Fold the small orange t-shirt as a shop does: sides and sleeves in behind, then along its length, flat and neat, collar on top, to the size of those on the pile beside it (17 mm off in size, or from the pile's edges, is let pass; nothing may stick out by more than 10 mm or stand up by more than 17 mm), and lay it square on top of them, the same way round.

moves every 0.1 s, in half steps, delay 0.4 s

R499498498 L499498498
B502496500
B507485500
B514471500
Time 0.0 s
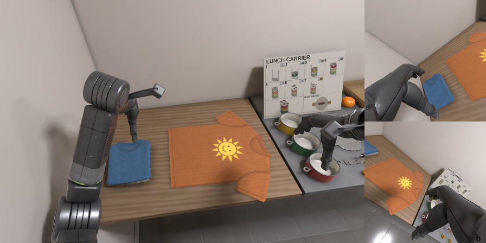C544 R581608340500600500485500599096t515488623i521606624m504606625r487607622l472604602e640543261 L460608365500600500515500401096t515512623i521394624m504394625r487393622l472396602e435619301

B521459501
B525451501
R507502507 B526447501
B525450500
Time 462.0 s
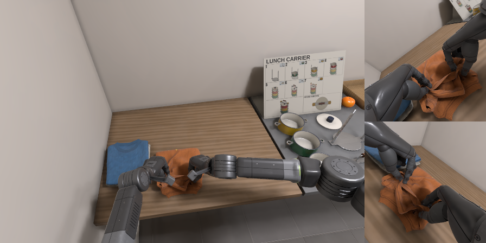C544 R505682364480598494459497591004t515535626i524553626m507556627r490540565l479539559e603629328 L477677364520597514486517402000t511455623i525451625m506438623r489457556l478459551e464624257

Rr500501497l500500498
Rl500500498
Rr500501497l500501498
Rl500501498
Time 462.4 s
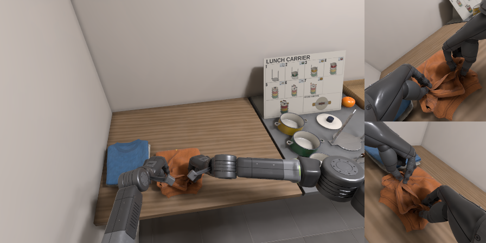C544 R505682364480598494459497591004t515536626i524554626m505556626r490540562l479539556e603629328 L477677364520597514486517402000t511455623i525451625m506438623r489457556l478459551e464624257

Rr500501498
Rl500501499
R503492501r500501499 L503494498
R504488500r500501499l500501499
R506482501 L502492496
R507482500r499501499 L501492494501500502500
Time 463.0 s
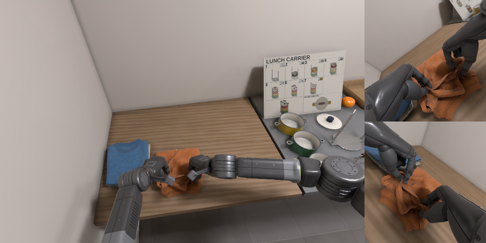C544 R505682364480598494459497591004t515536626i524554626m505556626r490541557l479540552e603629328 L477677364520597514486517402000t511455623i525451625m506438623r489457556l478459551e464624257

R507480500 L501492494
R510482501 L502492496
R511484503 L502494496499500503500
R514486503 L502494496498500504500
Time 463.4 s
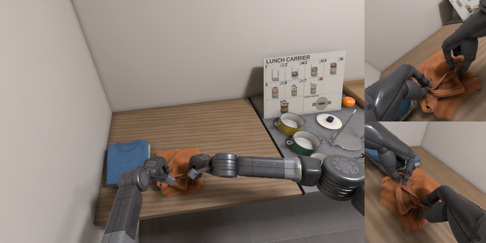C544 R505680364480598494459497591004t515536626i524554626m505556626r490542556l478541551e603629328 L477677364520597514486517402000t511455623i525451625m506438623r489457556l478459551e464624257

R518488503 L502496496496500505500
R520490502 L502496496496500505500
R523494502 L502496496496500505500
R520496502 L501496497496498505500
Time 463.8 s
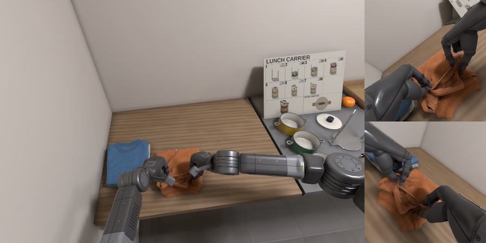C544 R506678365480598495459497591004t515536626i524554626m505556626r490543556l478542551e605627329 L476676363519597514486517402000t511455623i525451625m506438623r489457556l478459551e463623256

R517496501 L502496499e504488507
R514496500 L502496499498500504500
L502496499499500503500
hold
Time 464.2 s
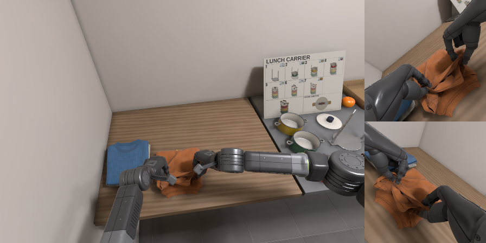C544 R509676365480598495459497591004t515536626i524554626m505556626r490543556l478542551e608627331 L476676363516598512486514402000t511455623i525451625m506438623r489457556l478459551e463621256

hold
hold
hold
hold
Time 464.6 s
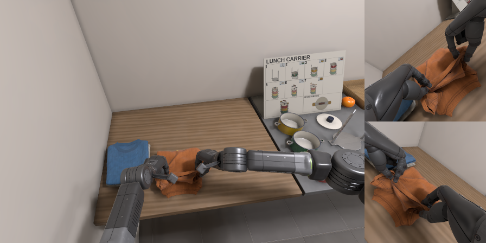C544 R511676366480598495459497591004t515536626i524554626m505556626r490543556l478542551e610627331 L476676363514599510486512402000t511455623i525451625m506438623r489457556l478459551e464619257

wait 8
R502490499503500501500 L502488499
R502482499504500502500 L502480499503500501500
R501470502507500503500 L503468501504500500500
R501464502509500504500 L503464501506500499500
R500458504511500503500 L504458502509500499500
R500456507512500504500e500476504 L503456505511500498500
